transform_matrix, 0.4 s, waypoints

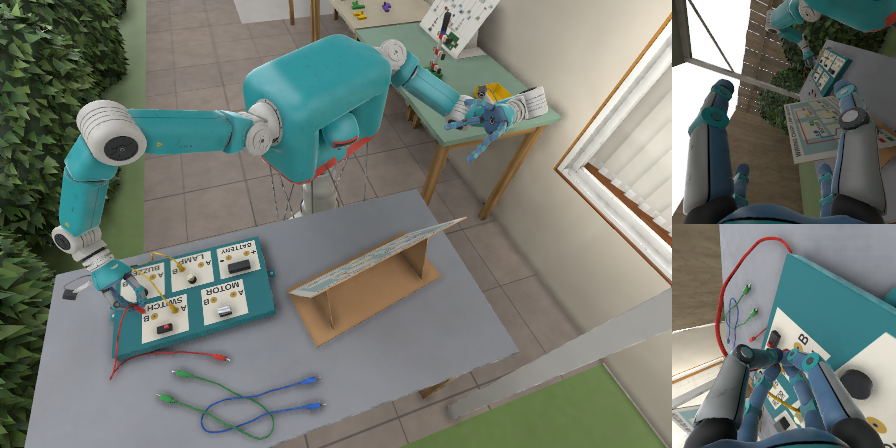R 115 -735 84, 71 -1 -70, -48 72 -50, 3, tips 0 -10 120, 3 0 121, 0 6 123, -14 0 121. L 454 89 361, -28 -96 -7, -86 28 -42, 126, tips 0 73 123, 73 0 123, 0 -73 123, -73 0 123. Base. Camera 683 -640 880, -40 44 -80, 71 70 3
right matrix: -0.515 -0.479 0.711 0.115 -0.692 0.722 -0.015 -0.735 -0.506 -0.499 -0.703 0.084; gripper: 0.003; thumb: 0.000 -0.010 0.120; index: 0.003 0.000 0.121; middle: 0.000 0.006 0.123; ring: -0.014 0.000 0.121
left matrix: -0.423 -0.863 -0.276 0.454 0.056 0.279 -0.959 0.089 0.905 -0.421 -0.069 0.361; gripper: 0.126; thumb: 0.000 0.073 0.123; index: 0.073 0.000 0.123; middle: 0.000 -0.073 0.123; ring: -0.073 0.000 0.123
base: 0.000 0.000 0.000

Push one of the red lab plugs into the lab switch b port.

right matrix: -0.516 -0.478 0.710 0.115 -0.692 0.722 -0.017 -0.735 -0.505 -0.500 -0.704 0.082; gripper: 0.000; thumb: 0.000 0.001 0.113; index: -0.019 0.000 0.103; middle: 0.000 -0.019 0.104; ring: 0.008 0.000 0.106
left matrix: -0.423 -0.863 -0.276 0.454 0.056 0.279 -0.959 0.089 0.904 -0.421 -0.069 0.361
base: 0.000 0.000 -0.001
